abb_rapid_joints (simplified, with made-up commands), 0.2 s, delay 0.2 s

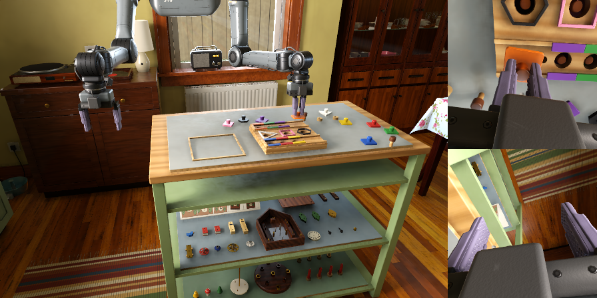R joints 30 2 3 68 0 -98 -3, 596 -276 146, 0 0 -100, 0 -100 0, 94. L joints 2 -3 35 100 -1 -95 -35, 393 459 98, 10 0 -99, -1 -100 0, 18. Torso joints 649. Base. Camera 1576 74 542, -89 5 -45, 6 100 -1
T_ROB_R: MoveAbsJ [29.7,1.5,2.8,68.5,-0.4,-98.3,-2.8], v10, fine, tool0;
T_ROB_R: g_MoveTo 94.0;
T_ROB_L: MoveAbsJ [2.0,-2.7,35.3,99.8,-0.5,-95.0,-35.3], v10, fine, tool0;
T_ROB_L: g_MoveTo 17.6;
Set_torso [649.3];
Set_base [0.0,0.0,0.0];

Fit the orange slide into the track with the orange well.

T_ROB_L: MoveAbsJ [0.0,-3.6,33.1,98.7,2.9,-90.8,-29.3], v60, fine, tool0;
T_ROB_L: g_MoveTo 13.7;
Set_base [0.1,0.0,0.0];
